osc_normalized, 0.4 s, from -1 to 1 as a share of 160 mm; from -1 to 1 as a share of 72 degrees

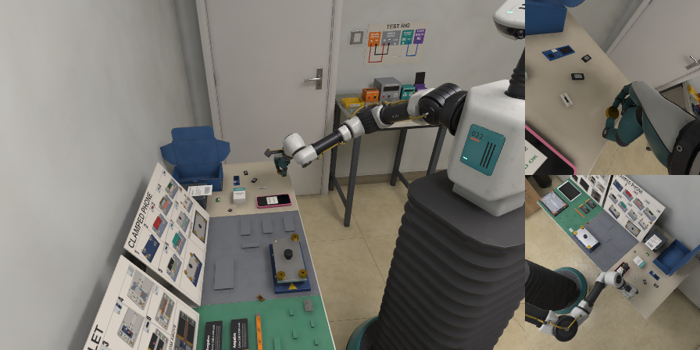R 288 -675 54, 0 -1 -100, -7 -100 1, 12, tips 18 28 107, 17 65 108, 6 45 63, -10 42 56, -22 42 51. Base. Camera 829 426 839, -32 -78 -54, -91 41 -4

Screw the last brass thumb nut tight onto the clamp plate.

[0.235, 0.427, 0.016, 0.003, 0.002, 0.303, 1.00, 0.000, 0.000, 0.000, 0.000, 0.000, 0.000, 0.000, 0.000, 0.000, 0.000, 0.000, 0.000, 0.000, 0.000, 0.000, 0.000, 0.000, 0.000]
